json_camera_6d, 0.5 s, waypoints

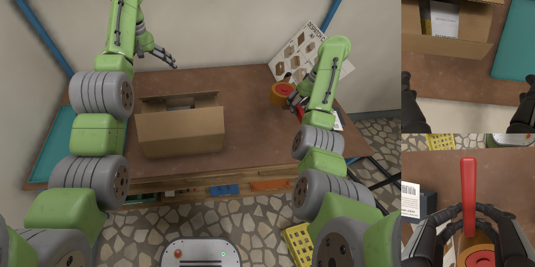R 401 -103 762, 0 57 82, -100 8 -5, 15, tips 19 -14 145, 18 17 146, -18 17 146, -18 -15 146. L -200 -239 696, -2 51 86, -98 18 -12, 126, tips 19 101 127, 18 -102 129, -18 -101 130, -18 102 129. Base. Head 0 55. Camera 730, 0 -57 -82
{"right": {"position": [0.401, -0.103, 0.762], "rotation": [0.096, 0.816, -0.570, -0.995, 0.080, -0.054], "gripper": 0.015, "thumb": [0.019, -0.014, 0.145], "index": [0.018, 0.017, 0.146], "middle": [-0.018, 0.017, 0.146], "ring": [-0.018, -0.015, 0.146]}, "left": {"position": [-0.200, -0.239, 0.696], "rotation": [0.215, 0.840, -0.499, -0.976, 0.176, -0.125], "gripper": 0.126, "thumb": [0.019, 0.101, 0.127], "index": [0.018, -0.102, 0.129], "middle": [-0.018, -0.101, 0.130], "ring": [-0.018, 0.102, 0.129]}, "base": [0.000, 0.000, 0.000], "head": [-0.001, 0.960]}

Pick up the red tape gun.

{"right": {"position": [0.398, -0.104, 0.757], "rotation": [0.096, 0.822, -0.561, -0.995, 0.079, -0.054], "gripper": 0.001, "thumb": [0.018, 0.007, 0.135], "index": [0.018, -0.015, 0.129], "middle": [-0.018, -0.016, 0.128], "ring": [-0.018, 0.016, 0.128]}, "left": {"position": [-0.203, -0.238, 0.694], "rotation": [0.215, 0.840, -0.497, -0.976, 0.178, -0.122], "gripper": 0.126, "thumb": [0.018, 0.101, 0.127], "index": [0.018, -0.102, 0.128], "middle": [-0.018, -0.102, 0.128], "ring": [-0.018, 0.102, 0.129]}, "base": [-0.015, 0.091, -0.207], "head": [0.000, 0.960]}
